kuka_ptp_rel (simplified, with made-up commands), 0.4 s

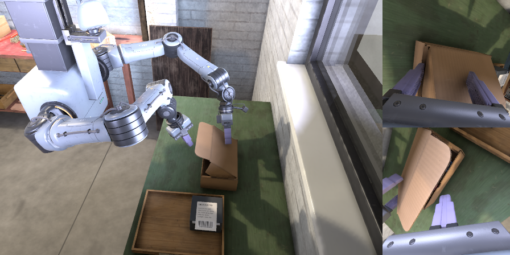R joints 113 17 -107 114 -71 -6 53, 480 -25 177, 39 7 -92, -67 -67 -33, 0. L joints 98 26 -113 72 -44 26 -31, 647 82 113, 14 -50 -86, 1 -86 51, 87. Torso joints 558. Base. Camera 586 -842 1000, -9 74 -67, 99 11 0

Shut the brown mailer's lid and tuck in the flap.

R: PTP_REL {A1 0.09, A2 -5.74, A3 0.27, A4 -12.19, A5 2.41, A6 12.75, A7 30.75}
L: GRIP(88.1)
